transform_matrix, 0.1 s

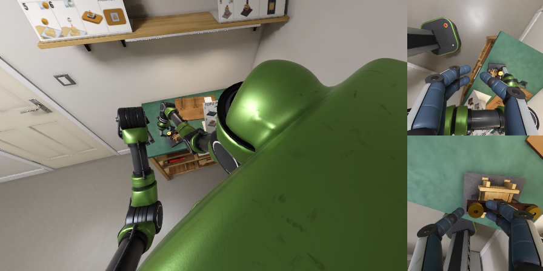R 619 -356 962, -1 -7 -100, -15 -99 7, 38, tips 0 -28 146, 12 27 147, -12 27 147. L 499 -176 1243, -1 0 -100, 94 -33 -1, 16, tips 0 17 146, 12 -16 146, -12 -16 147. Base. Head -54 57. Camera 76 -59 1814, 32 -43 -84, -81 -59 0
right matrix: 0.988 -0.155 -0.011 0.619 -0.155 -0.985 -0.070 -0.356 0.000 0.071 -0.997 0.962; gripper: 0.038; thumb: 0.000 -0.028 0.146; index: 0.012 0.027 0.147; middle: -0.012 0.027 0.147
left matrix: 0.331 0.944 -0.008 0.499 0.944 -0.331 0.000 -0.176 -0.003 -0.008 -1.000 1.243; gripper: 0.016; thumb: 0.000 0.017 0.146; index: 0.012 -0.016 0.146; middle: -0.012 -0.016 0.147
base: 0.000 0.000 0.000
head: -0.936 1.003

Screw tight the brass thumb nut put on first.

right matrix: 0.945 0.326 0.020 0.619 0.327 -0.943 -0.063 -0.355 -0.002 0.066 -0.998 0.962; index: 0.012 0.028 0.147
left gripper: 0.017
